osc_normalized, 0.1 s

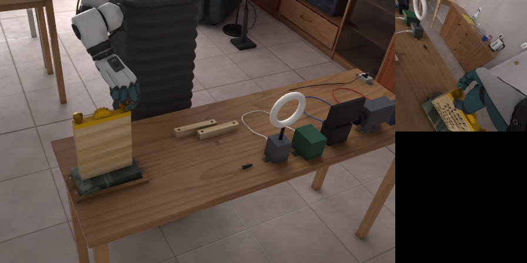R 577 -325 271, 0 -1 -100, 89 46 -1, 29, tips 15 25 124, 24 68 125, 6 68 125, -10 40 65, -21 39 59. Base. Camera 1500 -618 968, -67 39 -63, 44 89 8

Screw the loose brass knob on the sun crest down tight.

[0.000, 0.000, 0.000, 0.000, -0.001, 0.291, 0.41, 0.000, 0.000, 0.000, 0.000, 0.000, 0.000, 0.000, 0.000, 0.000, 0.000, 0.000, 0.000, 0.000, 0.000, 0.000, 0.000, 0.000, 0.000]
